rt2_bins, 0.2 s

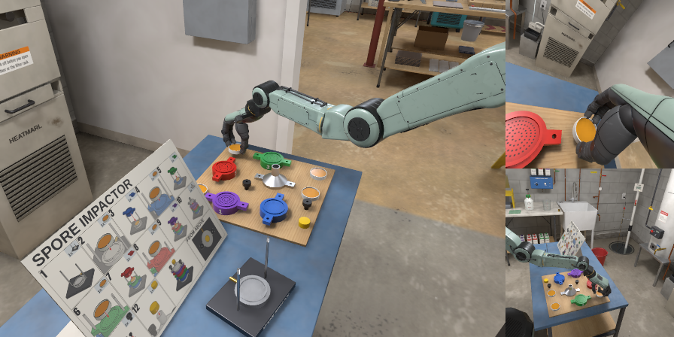R 813 223 850, 1 0 -100, 98 19 1, 48, tips 19 22 149, 31 89 150, 8 88 150, -13 49 72. Base. Camera -191 699 1520, 72 -39 -57, -46 -89 3

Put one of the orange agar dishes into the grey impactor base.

0 108 136 141 128 128 132 182 128 128 128 128 128 128 128 128 128 128 129 127 128 128 128
